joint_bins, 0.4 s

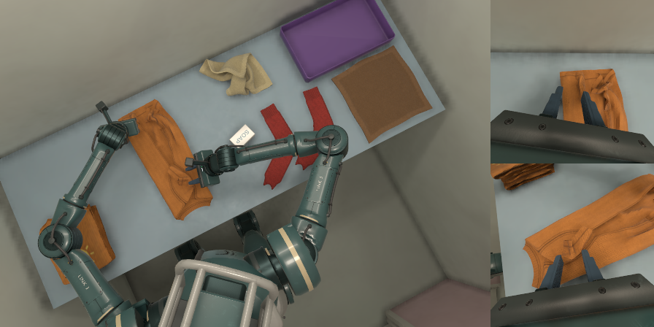R joints 81 50 -103 121 79 -37 -6, 393 -51 862, 14 62 -77, 97 -22 0, 36. L joints 87 17 -95 68 70 -66 43, 643 72 895, 43 -4 -90, -22 -98 -6, 36. Torso joints 358. Base. Camera 207 -154 2061, 12 -6 -99, -45 -89 0

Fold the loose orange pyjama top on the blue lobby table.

142 132 130 136 144 106 119 84 134 162 131 183 148 125 96 82 125 128 128 128
